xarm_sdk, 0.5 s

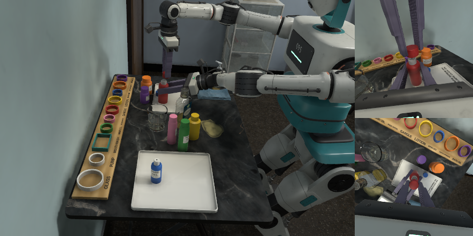R 598 -176 149, 0 0 -100, 28 -96 0, 31. L 614 -175 70, 92 -20 -34, -22 -98 0, 40. Base. Camera 610 980 710, -5 -82 -56, -100 2 7
right.set_servo_cartesian([597.8, -175.8, 148.7, -179.9, 0.2, 16.5])
right.set_gripper_position(206)
left.set_servo_cartesian([613.8, -175.0, 69.8, -179.4, -69.9, -13.2])
left.set_gripper_position(268)
base.move(0.0, 0.0, 0.0)

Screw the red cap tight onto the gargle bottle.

right.set_servo_cartesian([607.0, -172.9, 126.8, -180.0, -0.1, 16.5])
right.set_gripper_position(126)
left.set_servo_cartesian([613.6, -174.9, 68.0, -179.1, -69.9, -13.3])
left.set_gripper_position(214)
base.move(0.0, 0.1, 0.0)
